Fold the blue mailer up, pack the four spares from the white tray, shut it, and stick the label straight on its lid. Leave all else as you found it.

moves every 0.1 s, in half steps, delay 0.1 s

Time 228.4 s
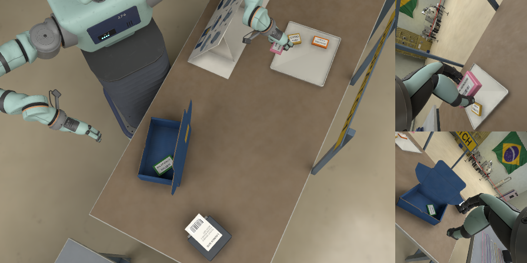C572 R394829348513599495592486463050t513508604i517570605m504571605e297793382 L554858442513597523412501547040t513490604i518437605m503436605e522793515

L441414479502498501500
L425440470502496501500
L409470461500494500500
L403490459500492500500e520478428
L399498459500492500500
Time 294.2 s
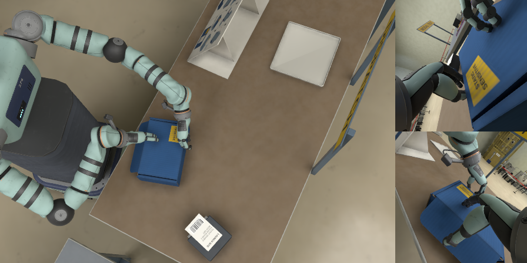C572 R425889363504598521600497496081t513495604i517588603m503596602e364855289 L468894358525593473510525596016t513475604i518446605m503446605e404847435

Rt500506501i500496502m500492503
Rt500509502i500492503m500488504
Rt500496501i501498502m500492503
Ri501501500m500490503
R496502502t500495499i501500499m500495502 Lt500500501
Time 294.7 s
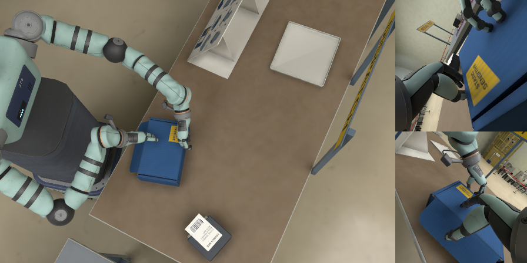C572 R425889363504598521600497496080t512497605i518585606m503595603e364855289 L468894358525593473510525596016t513475604i518446605m503446605e404847435

R493486500500500490500i500498500m500491503 L502498501
R487464498500502476500i500500499m500491502 L509498501500496500500
R485452494500502470500t500504501m500500499 L510494500
R485452494500502470500t500509501i500499500m500501500 L510494500501496498500t500500499
R487464498500504476500t500506501i500501499m500501500e490504490
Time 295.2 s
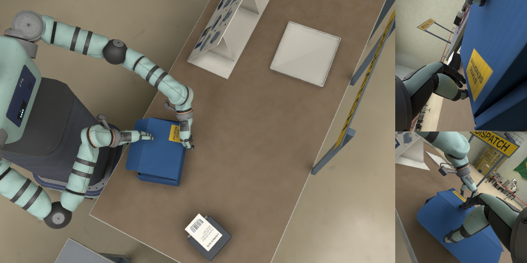C572 R423880362524595520597477495072t513499605i518579607m503589604e360857286 L471894358526593474508525597016t513475605i518446605m503446605e405846432

R490478500501504481500t500498500i500505499m500498501 L499496502498498499500
R492486501499502487500t500489498i500510497m500499500
R492488501500502490500t500491499m500498501
R493490502500502490500t500490498i500509497m500503500
R493490502500502490500t500497500i500504499m500500501 L496496502
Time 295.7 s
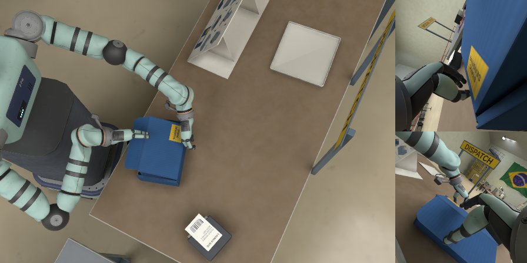C572 R422876362536591519593464493081t512492604i517584606m503588605e358859286 L472894358527593474507525597016t513475604i518446605m503446605e405846432

R492492501500502490500t500494497i500508496m500505498
R492492501500502493500t500497499i500504499m500501500
R493492502500502493500t500493497i500508496m500507497
R493492502500502490500t500497498i500503498m500502499
R493492502499500492500t500494496i500507495m500506496
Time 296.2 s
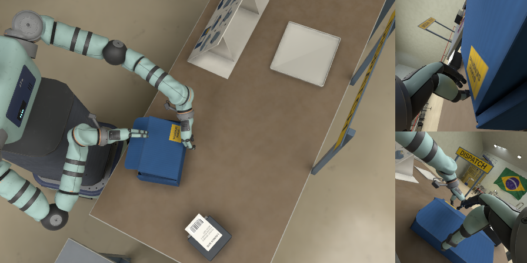C572 R420875362544588519590457491081t512484601i518592603m503594603e356861286 L472894358527593474507525597016t513475604i518446605m503446605e405846432

R493492502500500493500t500498499i500502499m500499500
R494492501501502491500t500497498i500505497m500504497
R493492502501502491500t500497498i500502499m500501499
R493492502499502492500i500505497m500505496
R492492501499502492500t500496498i500503498m500504498
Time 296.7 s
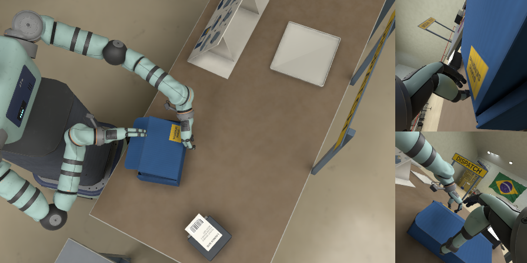C572 R419873362551584518586450490081t512480598i518597599m503597600e355863286 L472894358527593474507525597016t513475604i518446605m503446605e405846432

R492492501500502493500t499494496i500508495m500509495
R494494501500502493500i500503498m500503498
R494494501500502490500t500495495i500506495m500506495e500498500
R493492502500502490500t501493494i500507494m500507494
R494492501t501495495
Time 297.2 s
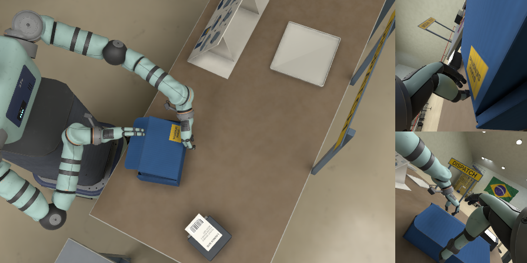C572 R418871362558580517581443488081t512472592i518606593m503606594e354864287 L472894358527593474507525597016t513475604i518446605m503446605e405846432

hold
Rt500499498
hold
R499498502
R507512500 L492496501
R517530497 L485496504
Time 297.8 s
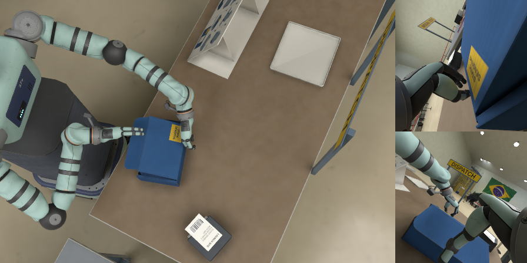C572 R419873362558579517581443488081t513469589i518610590m503610591e353864287 L471894358527593474507525597016t513475604i518446605m503446605e405846432

R525536496 L480496503
R528534496 L480496503
R528522496e512490501 L485496504
R528506496e516486502 Le503494502
R526496494501502496500e513488502
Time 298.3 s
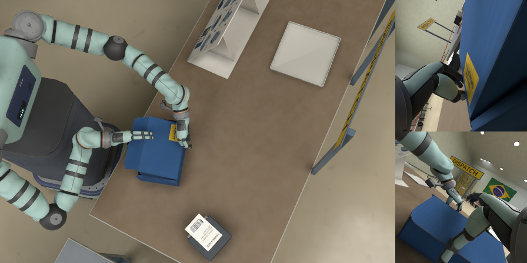C572 R427880361558579517581443488081t513469589i518610590m503610591e355863286 L468894358527593474507525597016t512475604i518446605m503446605e405848438

R524492495500502493500e510490503
R524492495500502490500e510494503
R526494494500502490500e509494504
R526492494499502487500e506496505
R524490495499502484500e505498506
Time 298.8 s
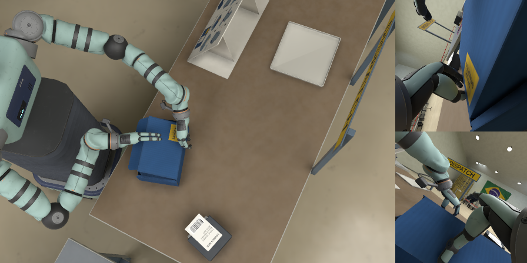C572 R435879359566574516575436486081t513469588i518610590m503610591e357861287 L468894358527593474507525597016t512475604i518446605m503446605e405847438

R514494495501502488500
R505496496501502496500t500500501
hold
Lt502500501
hold
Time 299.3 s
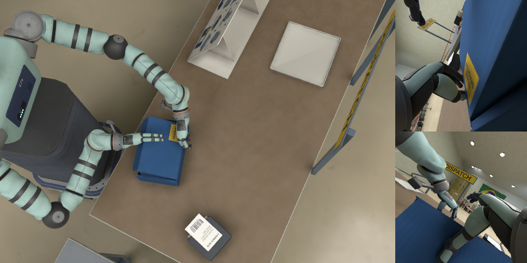C572 R437878358569571515572433485081t514468589i518610590m503610591e357861288 L468894358527593474507525597016t512476605i518446605m503446605e405847438

Rt497501501
R480496503499500494500 Lt502499500
R459494505499502487500
R449496505501502486500e473526500
R446496505500502483500t499500500e473524500 Lt501499499
R445496507500504480500t500500499e470526503
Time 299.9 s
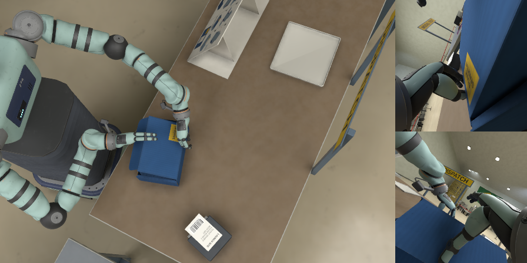C572 R429877359575565514566427485081t511469590i518610590m503610591e351867287 L468894359527593474507525597016t513475605i518446605m503446605e405847438

R446496505501506478500t502500499e471528506
R465498504501504486500e480518503
R486498502
R496498502500500497500
hold
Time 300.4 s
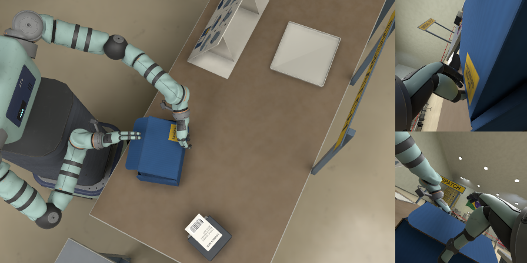C572 R420877360583555512556419483081t513469589i518610590m503610591e347871288 L468894358527593474507525597015t513475604i518446605m503446605e405847438

R500496500500500500500
hold
hold
R504502498501500496500 Lt501501501
R512508497500502490500
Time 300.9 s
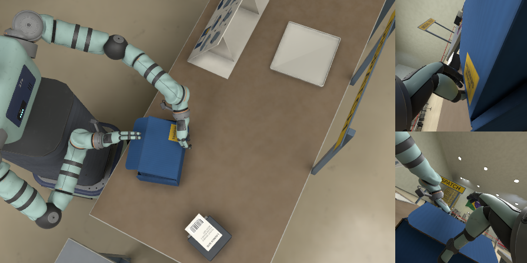C572 R420877360583554512556419483081t513469589i518610590m503610591e347871288 L468894358527593474507525597015t513475604i518446605m503446605e405847438

R520506497500502490500
R524500495500502493500
R524494495
R522488497500500500500
R522486497t501500500 Lt501499499
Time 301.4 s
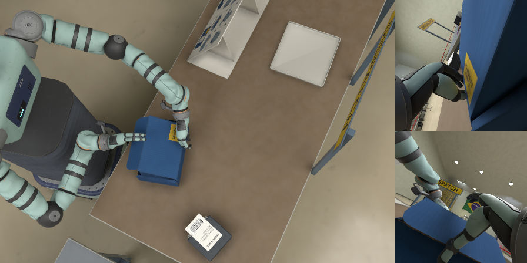C572 R426878359586549511550415482081t513469589i518610590m503610591e349870289 L468894359527593474507525597017t513476605i518446605m503446605e405847438

R525488496499498504500e521482498
R525488496500498507500e522478497
R524488498500498507500e518482499
R516490499e513490499
Re507496500
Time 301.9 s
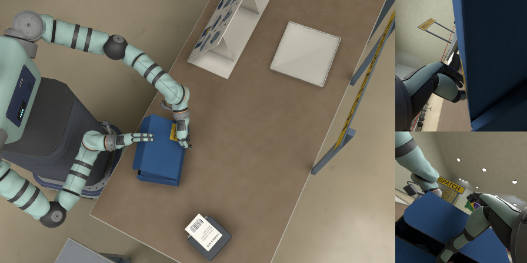C572 R433875358584553512555418483081t514469589i518610590m503610591e353866289 L468894358527593474507525597016t513475604i518446605m503446605e405847438

Rt500499500
hold
Rt498500500 Lt501500501
R507498500499500502500t498500500
R516500499499500504500
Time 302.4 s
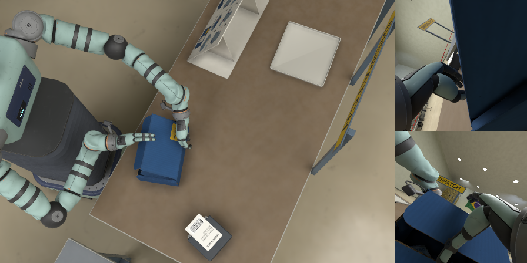C572 R434875358583554512555418483081t513468589i518610590m503610591e354866289 L468894358527593474507525597016t513475604i518446605m503446605e405847438

R520502497501498506500
R520502497501498506500t498500500 Lt501500500
R520502497500498507500t499500500
R521500498500498507500t499502501i500499501m500498501
R513500499500498507500t500502502m500499501
